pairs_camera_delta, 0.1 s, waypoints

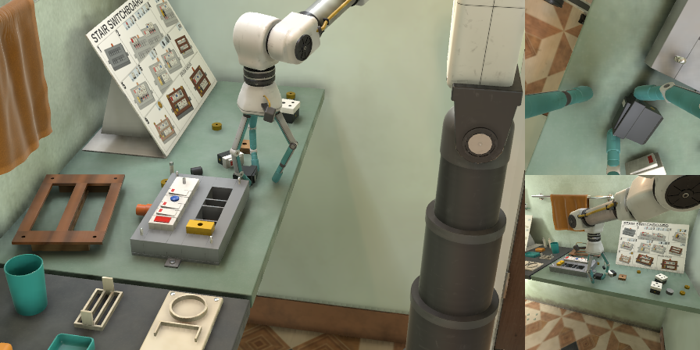R -4 0 1552, 1 87 49, -96 -14 25, 51, tips 0 -31 199, 27 17 200, -28 18 200. Base. Camera 779, -1 -87 -49

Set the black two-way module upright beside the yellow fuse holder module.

position x=+0 y=+0 z=+0 rotation rx=+0.1 ry=+0.3 rz=+0.4 grip=-2 thumb thumb_x=+0 thumb_y=+0 thumb_z=+0 index index_x=-2 index_y=+1 index_z=+0 middle middle_x=+3 middle_y=+0 middle_z=+0
